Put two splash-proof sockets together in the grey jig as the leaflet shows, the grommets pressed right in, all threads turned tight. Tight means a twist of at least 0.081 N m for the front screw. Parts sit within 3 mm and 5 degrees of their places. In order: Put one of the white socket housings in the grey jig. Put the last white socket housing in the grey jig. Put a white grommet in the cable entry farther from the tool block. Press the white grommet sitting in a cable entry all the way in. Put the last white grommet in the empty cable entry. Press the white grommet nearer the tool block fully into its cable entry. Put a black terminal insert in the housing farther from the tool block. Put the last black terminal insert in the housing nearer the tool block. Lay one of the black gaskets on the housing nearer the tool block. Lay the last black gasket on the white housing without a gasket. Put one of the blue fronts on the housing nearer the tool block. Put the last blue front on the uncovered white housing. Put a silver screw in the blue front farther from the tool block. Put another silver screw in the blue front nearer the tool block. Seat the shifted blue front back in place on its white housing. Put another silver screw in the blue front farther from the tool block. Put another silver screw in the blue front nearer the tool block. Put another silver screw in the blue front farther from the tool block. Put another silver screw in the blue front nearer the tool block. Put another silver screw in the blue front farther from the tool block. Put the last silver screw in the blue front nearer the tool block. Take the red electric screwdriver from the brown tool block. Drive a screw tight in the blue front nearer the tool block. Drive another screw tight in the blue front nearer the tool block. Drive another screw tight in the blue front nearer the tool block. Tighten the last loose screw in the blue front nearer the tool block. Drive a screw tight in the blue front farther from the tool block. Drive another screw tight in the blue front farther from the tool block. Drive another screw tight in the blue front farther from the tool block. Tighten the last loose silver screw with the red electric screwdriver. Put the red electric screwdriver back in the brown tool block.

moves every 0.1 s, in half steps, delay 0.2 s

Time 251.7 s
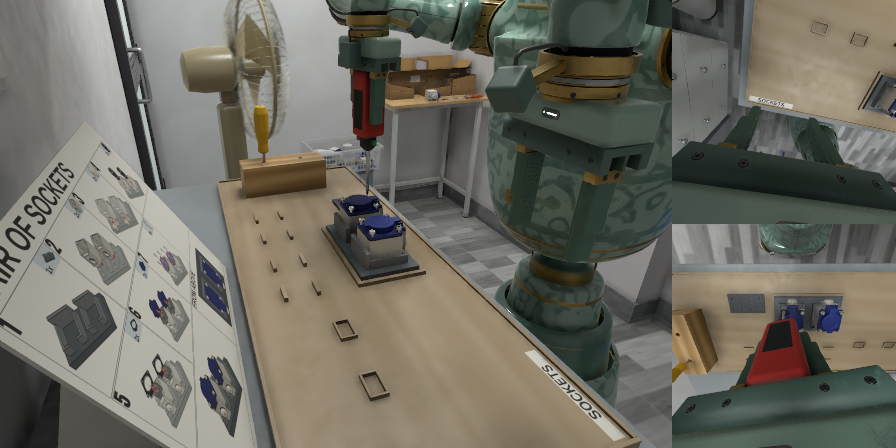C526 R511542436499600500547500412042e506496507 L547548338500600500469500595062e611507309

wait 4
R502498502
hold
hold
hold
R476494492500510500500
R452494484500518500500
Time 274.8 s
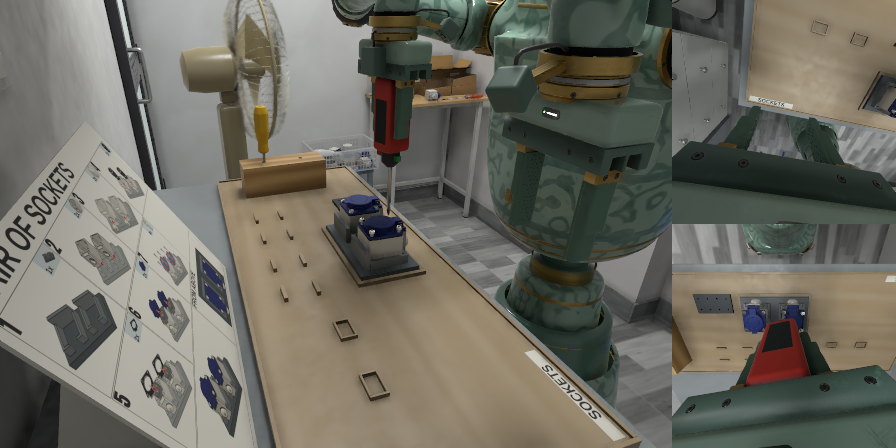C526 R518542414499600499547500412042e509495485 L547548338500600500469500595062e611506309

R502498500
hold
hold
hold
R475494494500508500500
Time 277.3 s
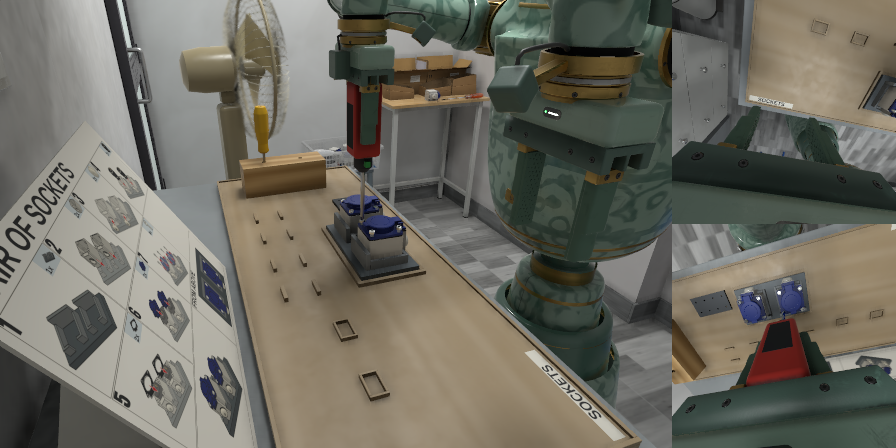C526 R507544410499600500531500405042e509496482 L547548338500600500469500595062e611506309

hold
hold
hold
hold
hold
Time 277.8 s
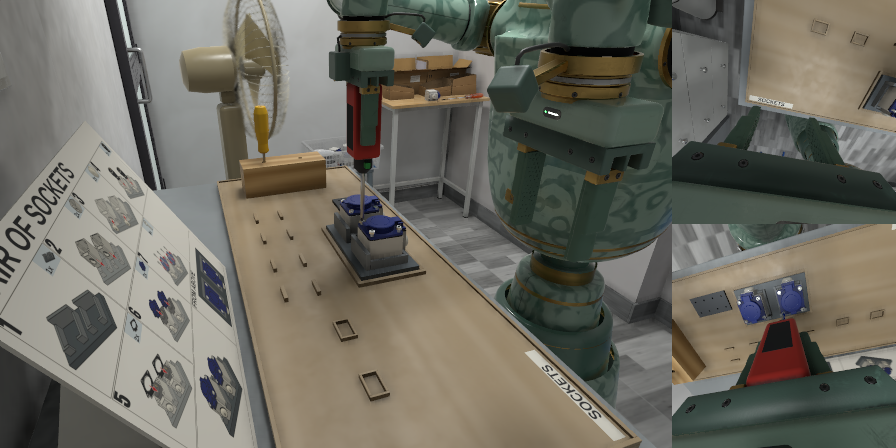C526 R507544410499600500531500405042e509496482 L547548338500600500469500595062e611506309

hold
hold
hold
hold
hold
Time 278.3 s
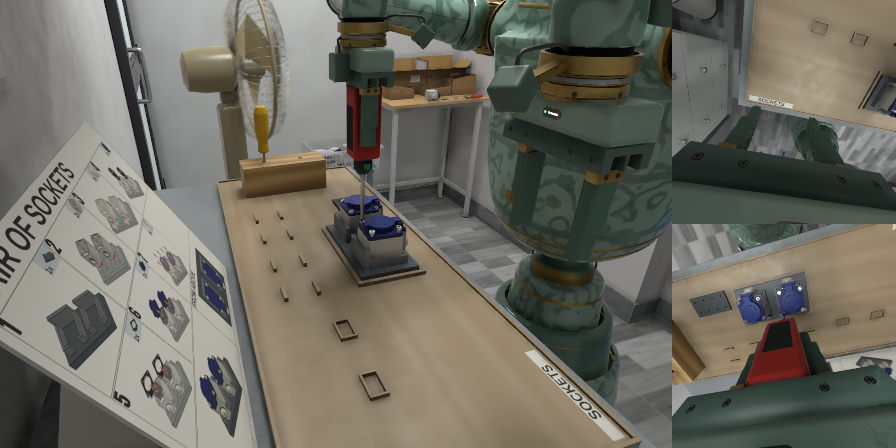C526 R507545410499600500531500405042e509496482 L547548338500600500469500595062e611506309

hold
hold
hold
hold
hold
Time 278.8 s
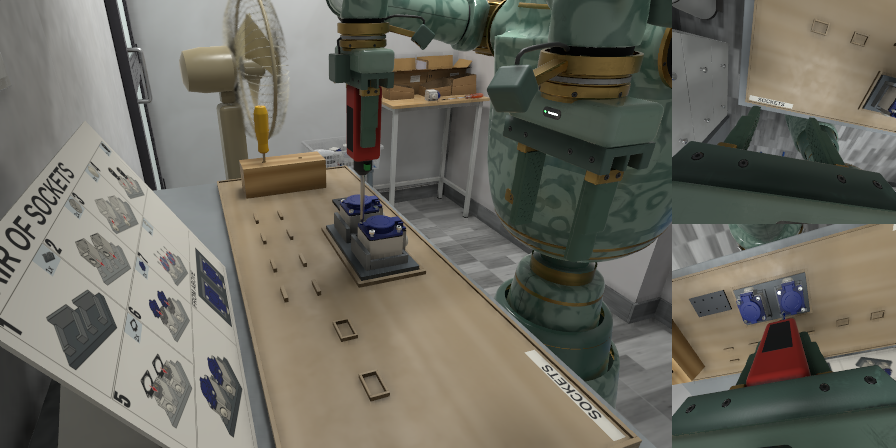C526 R507545410499600500531500405042e509496482 L547548338500600500469500595062e611506309

hold
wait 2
R502514500
R500516500
hold
hold
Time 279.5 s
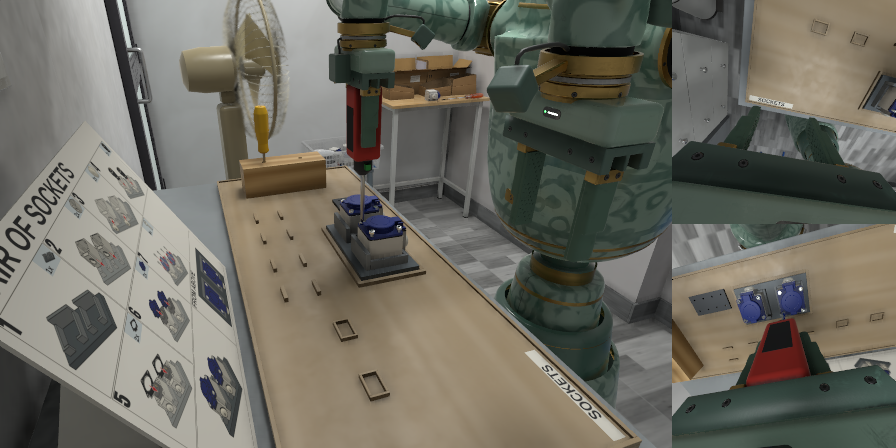C526 R507545410499600500533501406042e509496482 L547548338500600500469500595062e611506309

hold
R500506502
R500498502500504500500
R500496502500492500500
R500496502500480500500
R500494502500472500500
R500494500500470500500
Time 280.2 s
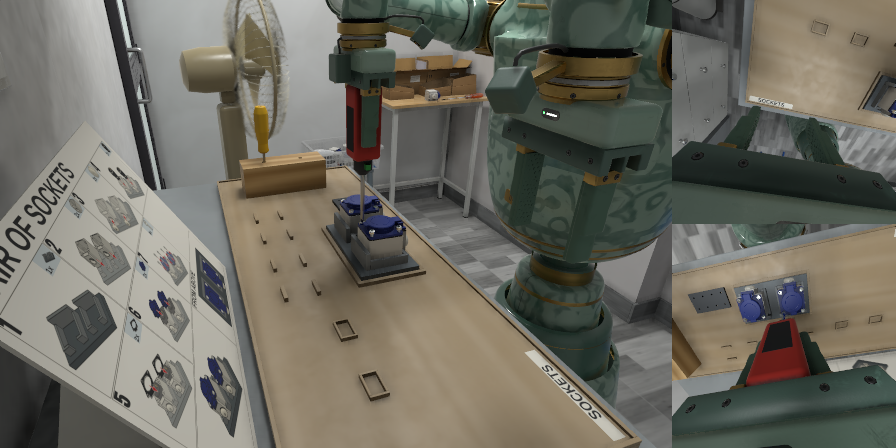C526 R507545410499600500539500408042e509496482 L547548338500600500469500595062e611506309

R502492500500480500500
R502488502500494500500
R502484502500512500500
R500484502500524500500
R500488500500518500500
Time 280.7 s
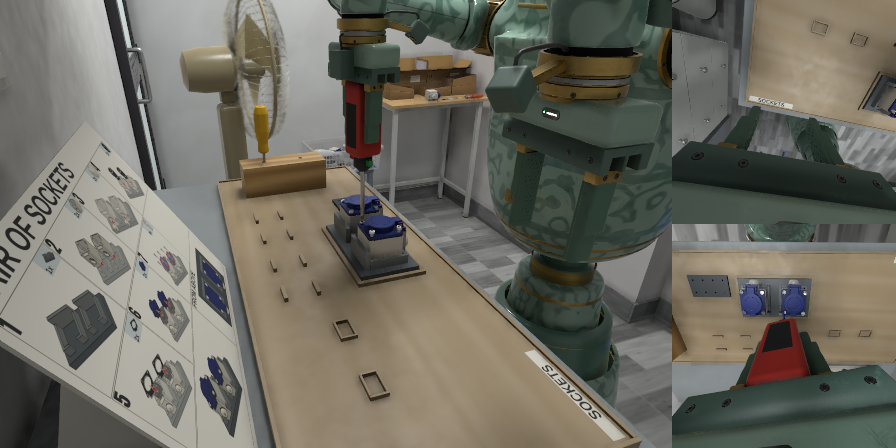C526 R507543411499600500549500413042e509494482 L547548338500600500469500595062e611506309

hold
hold
R502498502
R504498497500502500500
R510496476500510500500e506510475
R518496452500516500500e514510453
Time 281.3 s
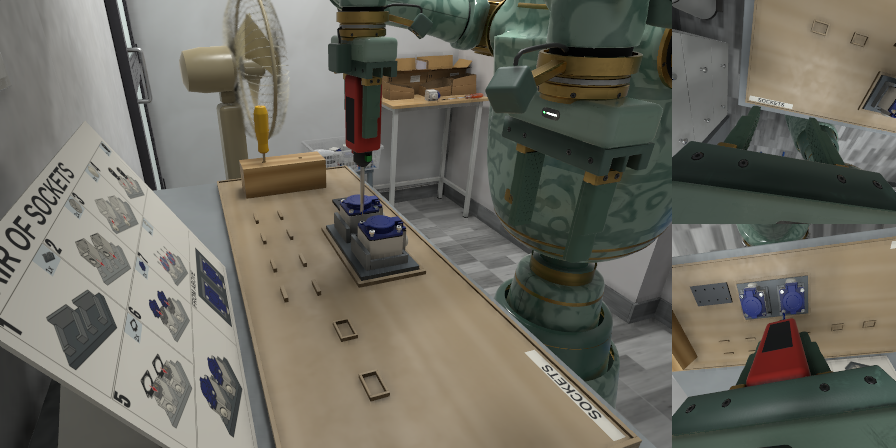C526 R507542410499600500542500409042e510494482 L547548338500600500469500595062e611506309

R519498448500516500500e517504450
R515500459500512500500
R508504478500508500500
R503506493
R500504500
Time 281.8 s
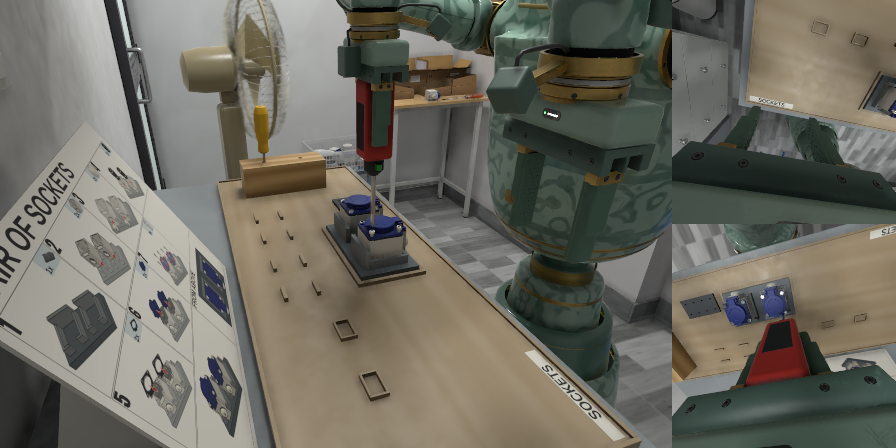C526 R510542400500600500531500405042e513495471 L547548338500600500469500595062e611507309

R502504502
R502508502
R502514502
R502514502
R502518502
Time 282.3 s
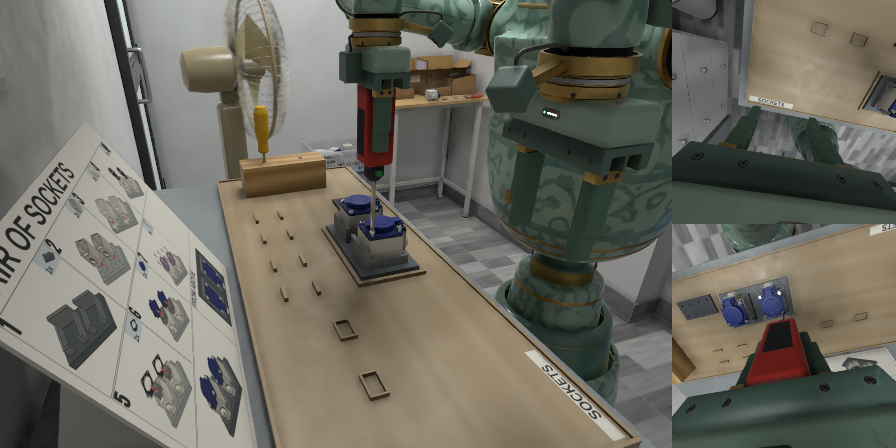C526 R510543400498600500530500405042e513496471 L547548338500600500469500595062e611506309

hold
R500520502
hold
R500522502
R502522502502500498500
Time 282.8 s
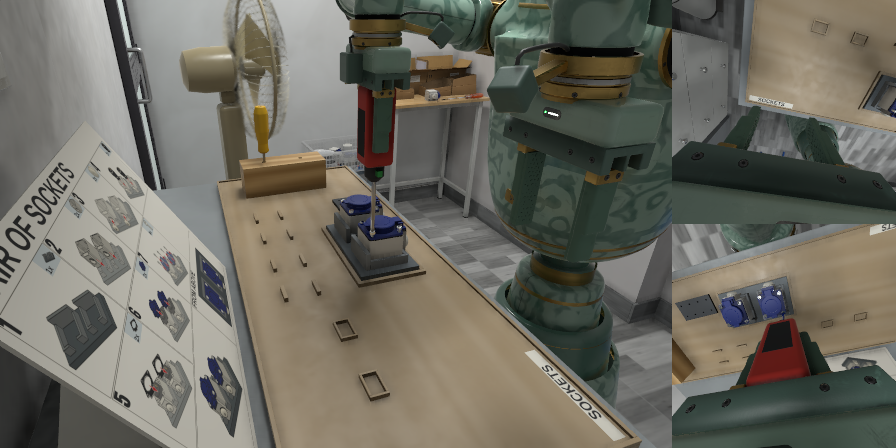C526 R510544400498600499530500405042e513496471 L547548338500600500469500595062e611507309

hold
R500522500
hold
R500522502
hold
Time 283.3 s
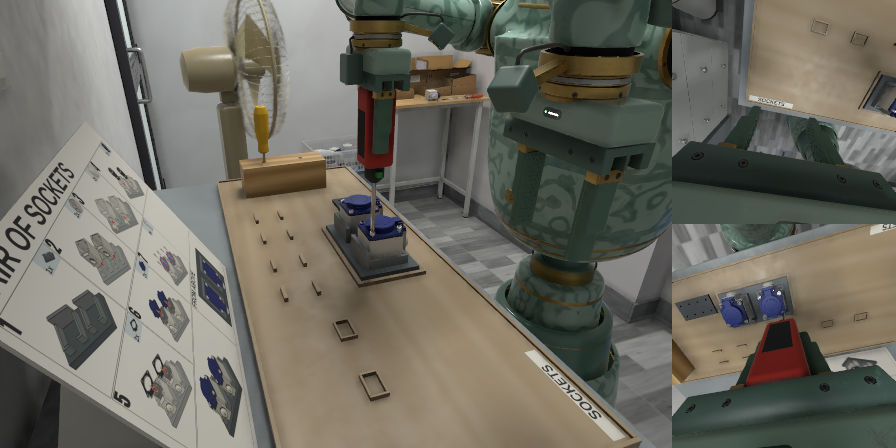C526 R510544400498600500530500405042e513497471 L547548338500600500469500595062e611507309

hold
hold
hold
hold
hold
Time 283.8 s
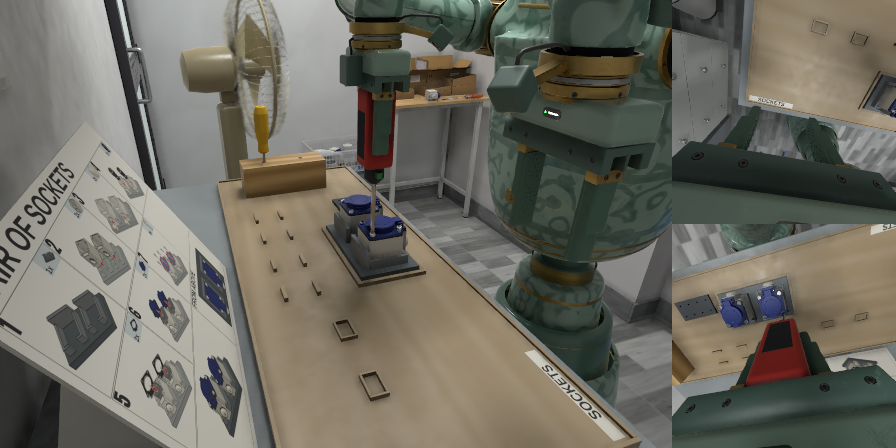C526 R510544400498600499530500405042e513497472 L547548338500600500469500595062e611507309

hold
hold
hold
hold
hold
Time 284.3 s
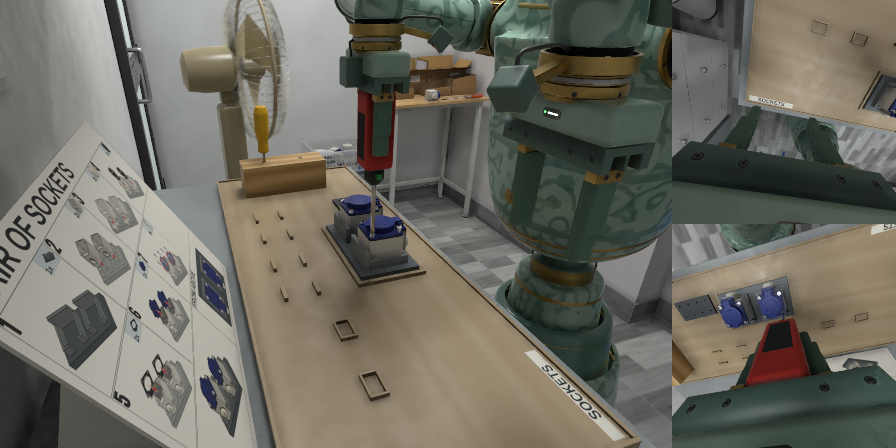C526 R510545400498600499530500405042e513497471 L547548338500600500469500595062e611507309

hold
hold
hold
hold
hold
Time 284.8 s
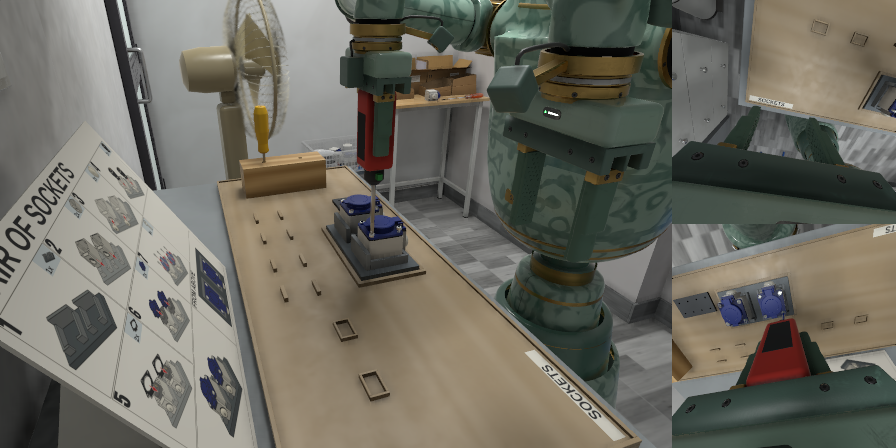C526 R510545400498600500533500406042e513497471 L547548338500600500469500595062e611507309

R500506502
R498498500500504498500
R498496500500492498500
R500496500500480498500
R500496502500472500500
R500494502500472500500
R500490500500482500500
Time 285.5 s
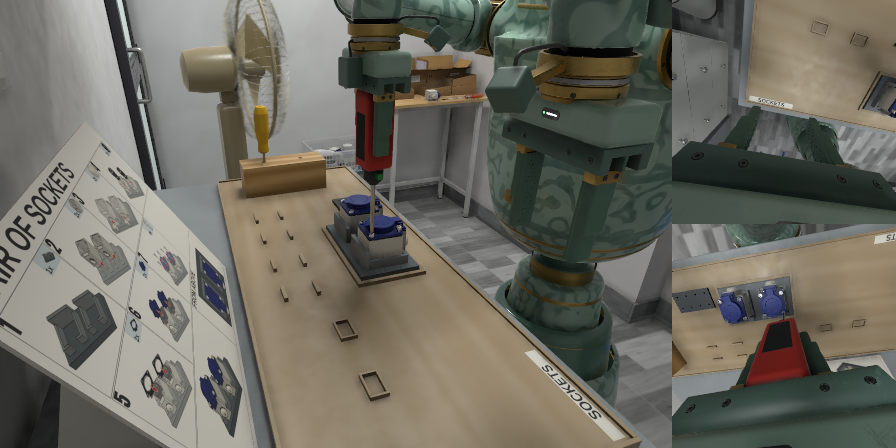C526 R510545400499600500542500409042e513496472 L547548338500600500469500595062e611507309

R502486500
R502486502500512500500
R502486502500524500500
R500490502500518500500
hold
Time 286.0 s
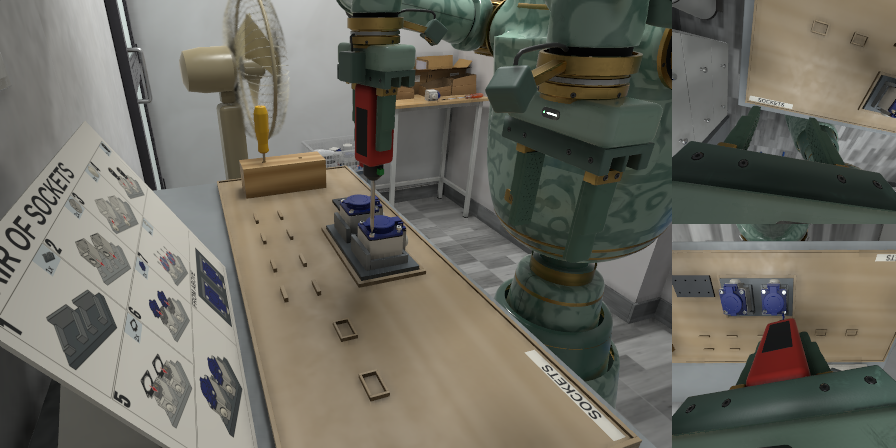C526 R510543400499600499547500412042e513494472 L547548338500600500469500595062e611507309

hold
R528496509500510500500
R552494517500518500500
R554496519500518500500
R543500513502514500500
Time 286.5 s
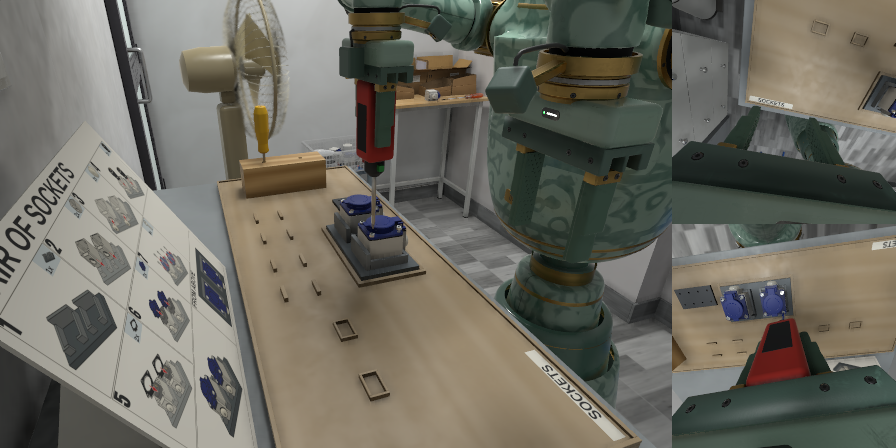C526 R513542401499600499538500407042e512494473 L547548338500600500469500595062e611507309

R524504508502508500500
R509504503
R502504502
R502506502
R502508502
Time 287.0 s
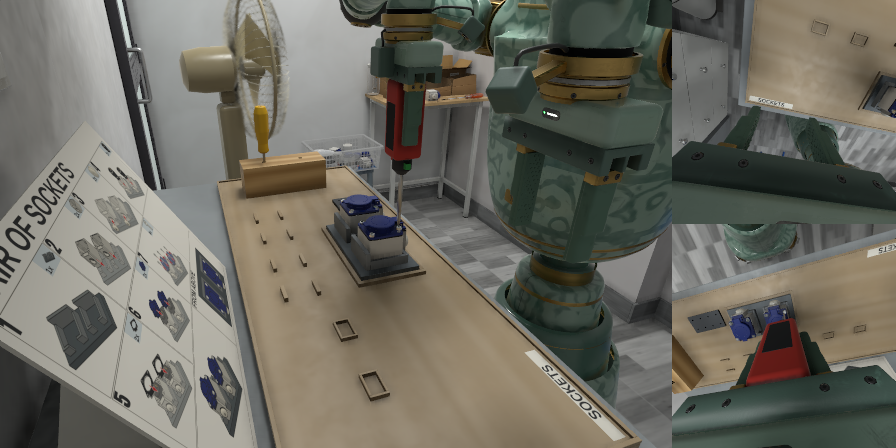C526 R520543403499600500530500404042e512496474 L547548338500600500469500595062e611507309

R500512502
R500516502
R498518502
R498520500
hold
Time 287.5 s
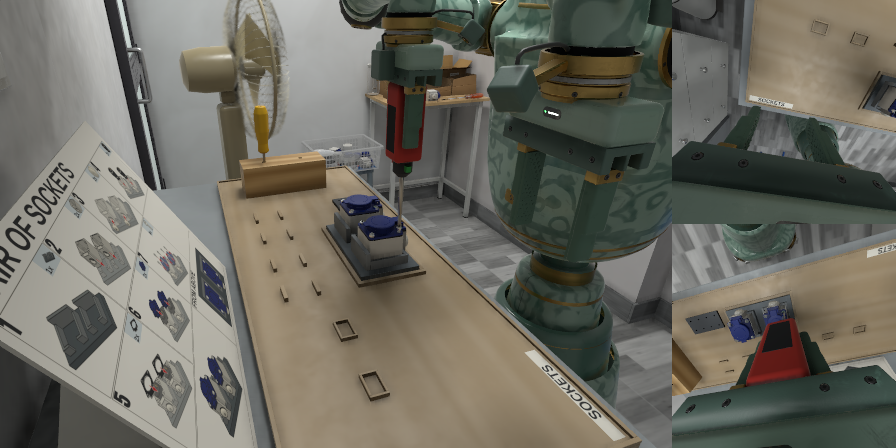C526 R521543403499600499530500404042e512496474 L547548338500600500469500595062e611506309

R500522502
hold
R498520502
R498522500
hold
